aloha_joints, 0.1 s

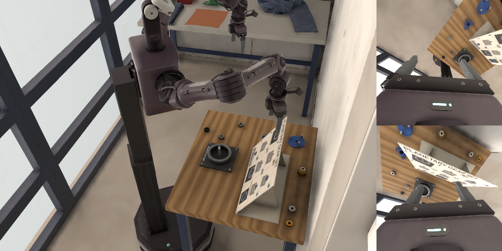R joints 139 48 -140 104 -73 27 143, 476 -302 372, -1 1 -100, -11 -99 0, 83. L joints 144 27 -129 98 -75 45 151, 485 163 480, 0 0 -100, 0 -100 0, 110. Torso joints 914. Base. Camera -102 -1323 1428, 14 72 -68, 96 -26 -7
[2.517, 0.465, -2.245, 1.710, -1.311, 0.783, 2.630, 1.00, 2.427, 0.836, -2.439, 1.821, -1.273, 0.480, 2.498, 0.75, 0.914, 0.000, 0.000, 0.000]

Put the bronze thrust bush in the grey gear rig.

[2.518, 0.463, -2.245, 1.707, -1.313, 0.786, 2.628, 1.00, 2.329, 0.889, -2.429, 1.703, -1.291, 0.414, 2.399, 0.71, 0.914, 0.000, 0.000, 0.000]
